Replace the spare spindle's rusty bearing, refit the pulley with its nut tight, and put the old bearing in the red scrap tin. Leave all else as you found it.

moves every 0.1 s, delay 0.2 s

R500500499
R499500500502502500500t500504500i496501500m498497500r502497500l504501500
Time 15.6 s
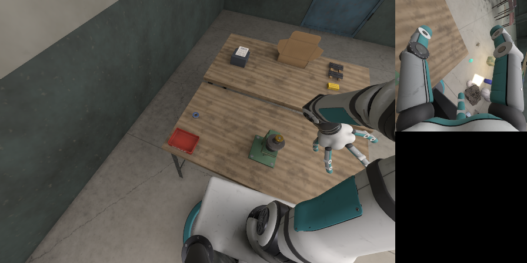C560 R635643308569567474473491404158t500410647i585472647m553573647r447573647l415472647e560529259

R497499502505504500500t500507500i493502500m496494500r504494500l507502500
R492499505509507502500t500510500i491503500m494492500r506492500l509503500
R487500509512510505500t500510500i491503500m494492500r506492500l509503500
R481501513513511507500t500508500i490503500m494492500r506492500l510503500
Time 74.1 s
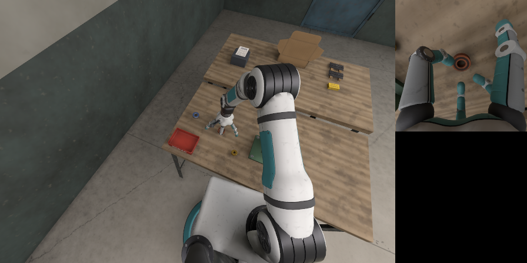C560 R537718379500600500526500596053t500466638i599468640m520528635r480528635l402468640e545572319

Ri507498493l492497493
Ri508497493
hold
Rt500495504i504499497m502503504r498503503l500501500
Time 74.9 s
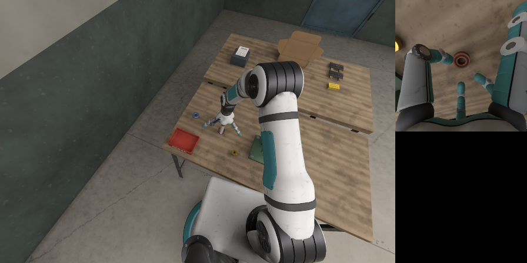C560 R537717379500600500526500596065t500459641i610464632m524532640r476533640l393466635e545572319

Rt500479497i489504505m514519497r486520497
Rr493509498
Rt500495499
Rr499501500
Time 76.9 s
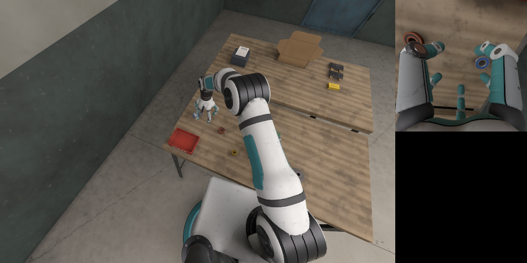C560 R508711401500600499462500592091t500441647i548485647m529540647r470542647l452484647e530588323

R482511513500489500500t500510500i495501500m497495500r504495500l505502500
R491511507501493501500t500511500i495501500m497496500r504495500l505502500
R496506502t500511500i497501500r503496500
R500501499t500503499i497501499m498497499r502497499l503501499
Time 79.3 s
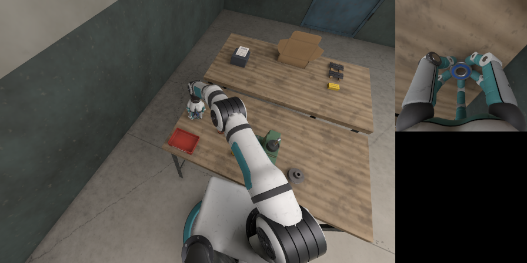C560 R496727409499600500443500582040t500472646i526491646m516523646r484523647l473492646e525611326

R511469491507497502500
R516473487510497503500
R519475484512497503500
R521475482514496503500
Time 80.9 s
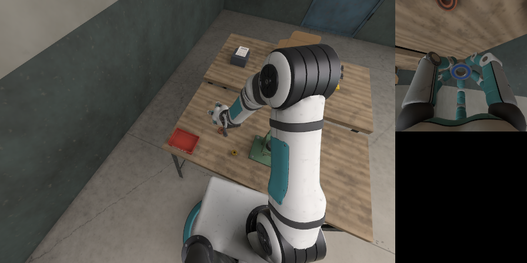C560 R529690385488571569428445543040t500473646i526491646m516523646r483523647l473492646e543551303

R539476471502497488500
R538476471496497487500
R537477472491497487500
R535479474488498489500
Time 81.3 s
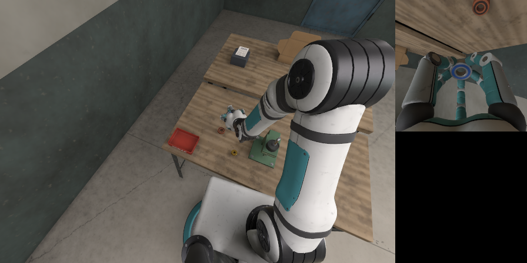C560 R545680373495565576418453534040t500472646i526491646m516523646r484523647l473492646e550543292

R532481476485498491500
R529483479483497493500
R527485481482497494500i466513476l534511477
R527486483482497495500
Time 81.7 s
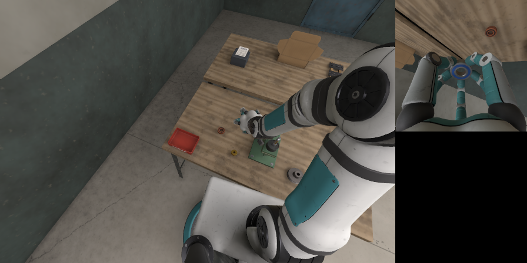C560 R560671362504576565411473536040t500472646i526491646m516523646r484523647l473492646e555533274

R527486483482497497500
R528486482481497498500
R528487481481497499500
R529488481481496500500
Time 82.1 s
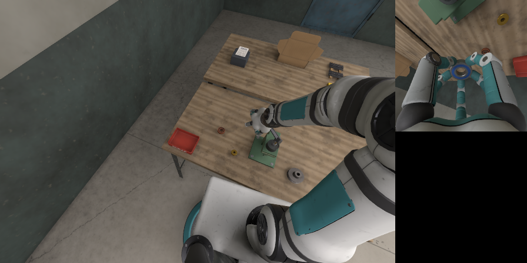C560 R571666354507590543407490536040t500473646i526491646m516523646r484523647l473492646e557530264

R530490480482496502500
R532493478483496503500
R533496477484496503500
R526503482488496503500
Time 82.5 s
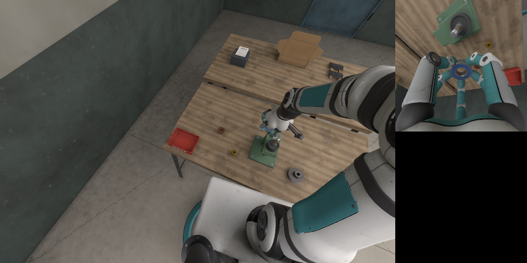C560 R585661343504599516405499532040t500473646i526491646m516523646r484523647l473492646e560530263

R517509488492497502500
R509509494496499501500
R503505498498500500500
R500502499
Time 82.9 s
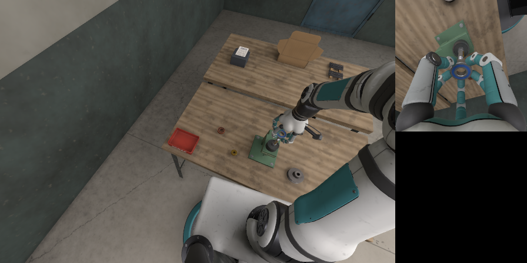C560 R594663337500600501404500527040t500473646i526491646m516523646r484523647l473492646e564531267

hold
hold
R500505498
R500512498
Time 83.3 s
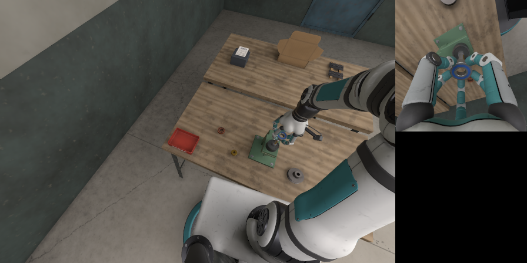C560 R595665336500600499404500527040t500473646i526491646m516523646r484523647l473492646e565532269

R501516498
R501518498
R500519499
R500520499
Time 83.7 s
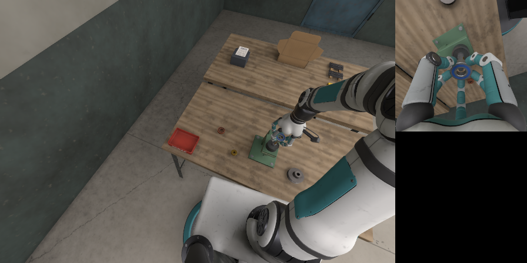C560 R595671336500600499404500527040t500473646i526491646m516523646r484523647l473492646e567534273

R501519499501500500500
R501519498
R500517498t500526486i467514476l535510477
R500514499
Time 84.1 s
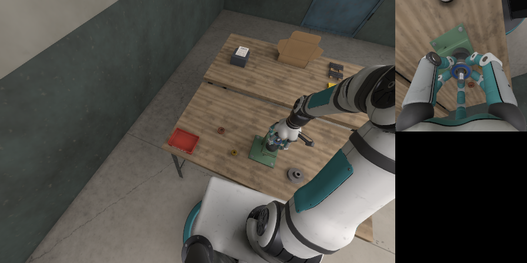C560 R595680336500600500404500527040t500473646i526491646m516523646r484523647l473492646e569537279

R500512499
R500513498
R500511498
R500509498t500527484i466511477m479469476l535511476
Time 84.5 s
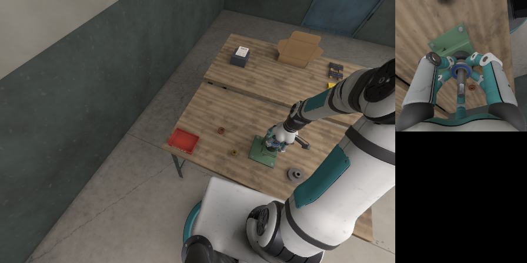C560 R595685336500600500404500527040t500473646i526492646m515523646r483522646l473491646e571539283

hold
hold
R500504498
R500501498t500520489i473509484m484475483r518476483l527509484
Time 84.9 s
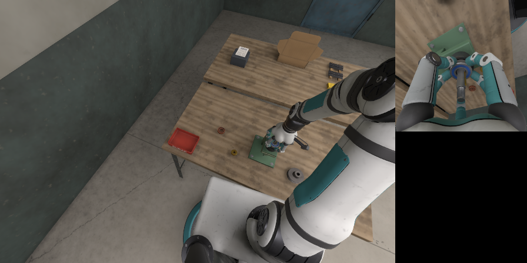C560 R595686337500600500404500527040t500473646i526492646m515523646r483522646l473492646e571539284

R500500498t500507497i490503496m494491496r507491496l510503496
R500499498t500499500i500500501m500500501r500499500l501500500
R500495498i501500500m500501500r500501500l500500499
R500491498l500500499
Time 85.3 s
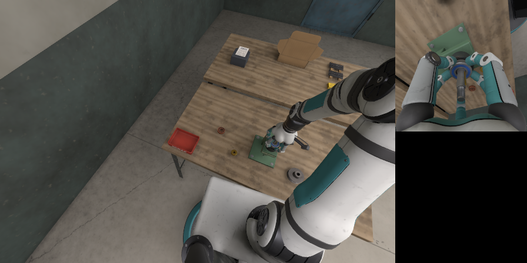C560 R595685336500600500404500527041t500472646i527491646m516524646r483523647l472491646e571539283

R500488499t500500499i500500499m500500499r500500499
R500488499t500498499i502500499m501501499r499501499l498500499
Rt500497500i503499500m503502500r498503500l497499501
Rt500497501l497499501
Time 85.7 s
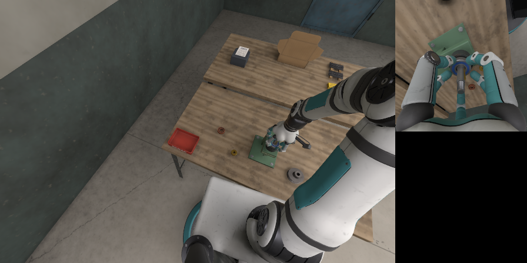C560 R594681336500600500404500527044t500470646i528491646m516525646r482524646l471491645e570537280

Ri502499501
Rt500500501i500500501m500498500r501499500l501500500
Rt500504500i496501500m497495500r504495500l504501500
Rt500508500i492502500m495493500r506493500l508502500
Rt500505500i495501500m497496500r503496500l509503500
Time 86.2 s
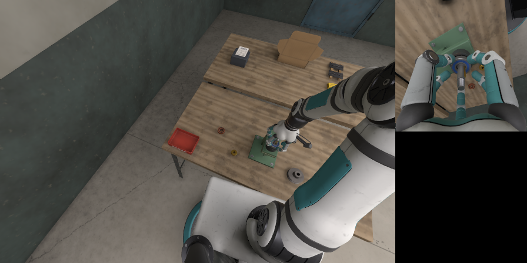C560 R595681336500600500404500527049t500467647i531490647m519526646r481527647l469490646e569537280

Rt500505500i495501500m497496500r503495500l504501500
Rt500501500i499501500m499499500r501499500
Rt500508496i490504495m494491495r507491495l509503495
Rt500501500i499501500m499499500r501498500l501500500
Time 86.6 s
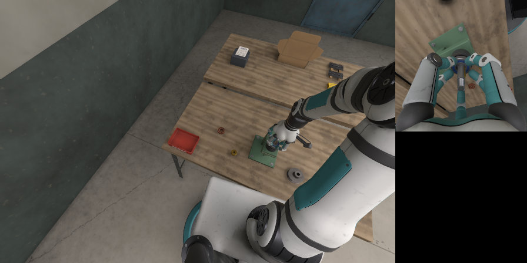C560 R595681336500600500404500527035t500474647i525492647m515521647r485521647l477492647e569537280

Rt500503499i496501498m498496498r503496498l504501498
Rt500510495i485504492m491488492r509487492l514505492
Rt500499501i502499501m501501501r499502501l498500501
Rt500501500i499501500m499499500r501498500l501501500
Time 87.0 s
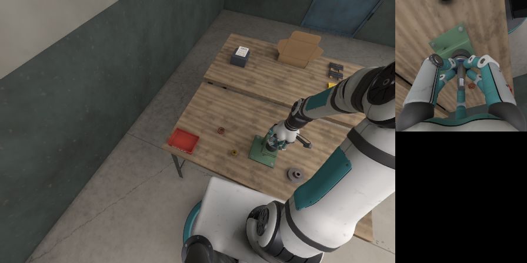C560 R595681336500600500404500527026t500478646i520494645m512516645r488516645l480493645e569537280

Rt500507497i490504494m494491494r507490493l510503495
R501501499t500516491i479507486m487482486r513482485l521507486
R501505499t500495503i507498504m505507504r495507504l493497504
R501507498t500490505i510498506m506510506r493510505l489497506
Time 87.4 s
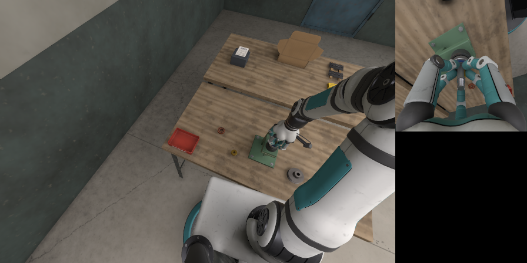C560 R595681336500600500404500527014t500483644i515495643m508511643r492511643l486496643e569537280

R501511498t500489506i512498507m507511506r492511506l488496507
R500511499i507498504m504507504r495507504l493498504
R500515499i507498504m505507504r495507504l493497504
R500517498t500494502i507498503r495506503l493497503
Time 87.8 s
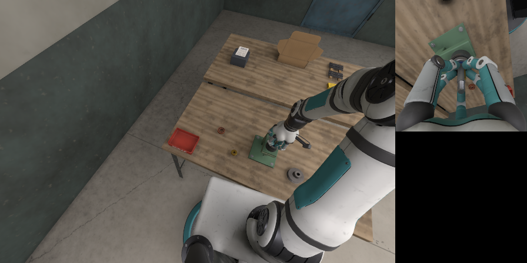C560 R595683337500600500404500527020t500482645i517495645m511514645r490515645l483495645e570538282

R500518498t500493503i508497503m504506503r495506503l493497503
Rt500492503m505507503r494506503l492497503
R500518498i509497504m505507504r494506504
Ri509496504r494507504l491496504
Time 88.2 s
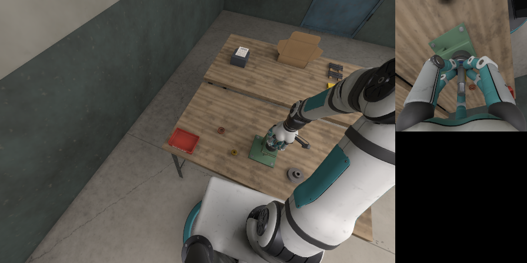C560 R595684337501600501404500527024t500480645i518495645m511516645r489517645l481494645e571539283

Rt500491504i510496505m506508505r493507505
R500517498l490496504
R500514498t500490505i511496505l490496505
R500510498t500490505m507509505r492508505l490496505
R500505498i512496505m507510505l490496504
R500499498t500490503i512495505m507511505r491510505l488496504
R500490498t500499498i515494504m509513504r490513504l485495503
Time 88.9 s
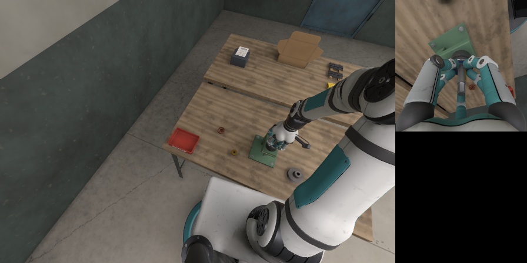C560 R595683337500600500404500527030t500474649i520494646m513517646r488517646l480493646e571538282

R500479499t500498497i508497499m506509500r492511501l494498499
R500465499t500497498i502500497m502502497r498503497l498500497
R501459498t500497499i498501497m499498497r502499497l501501498
R504463495500498500500i498501498m499498498l501501499
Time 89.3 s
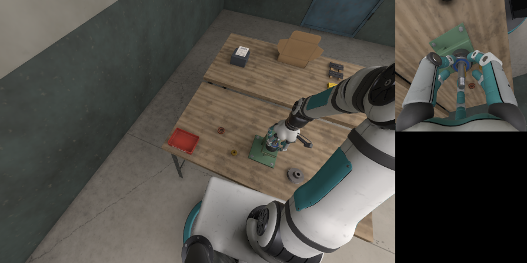C560 R595677336500600500404500527053t500469647i534488649m521529650r478529650l467489649e567535275

R510472491500496501500r502498499
R522486483500494501500r501499499
R533499476500492500500
R538511471500489500500
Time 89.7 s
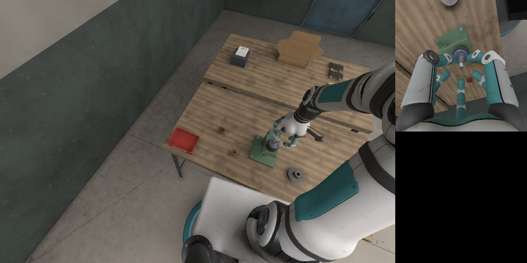C560 R597664335500600500403500524051t500467647i531490647m520527647r480528647l468490647e565532267

R538520470499488500500
R537527471499487499500
R535532473500487499500
R531537475500487499500
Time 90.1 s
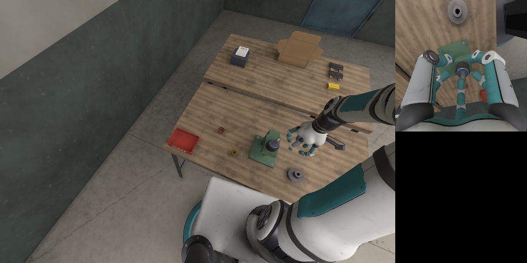C560 R613669322499600500400499507050t500467647i531490647m520527647r480527647l468490647e572533267

R528540478500486499500
R525543481500486499500
R521546484500488500500
R515548487500489500500
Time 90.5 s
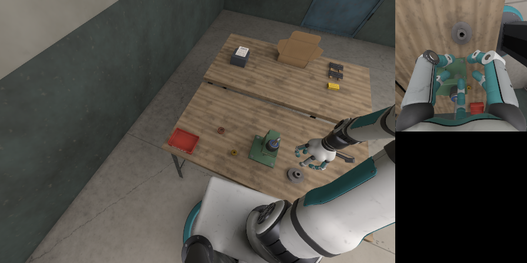C560 R625683313499600500401499489050t500467647i531490647m520527647r480527647l468490647e582538272

R510546491500490499500
R505538495500492499500
R502527497500495499500
R500515498
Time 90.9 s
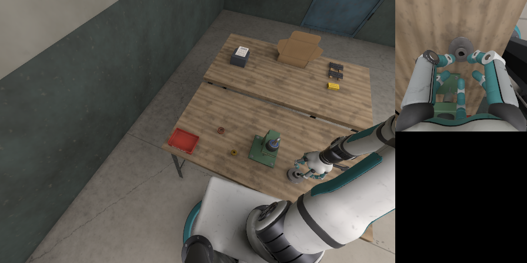C560 R632705308499600499404499471050t500467647i531490647m520527647r480527647l468490647e600552281

R500507499
R499502500
hold
hold
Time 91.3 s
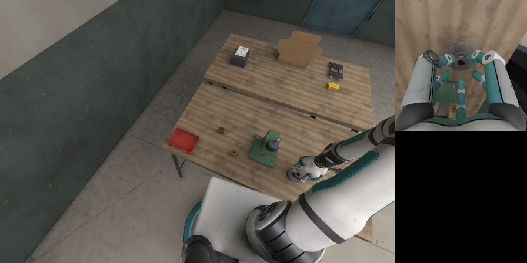C560 R633711307500600499405499468050t500467647i531490647m520527647r480527647l468490647e603555283

hold
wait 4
R499508499
R500517499
R500520499
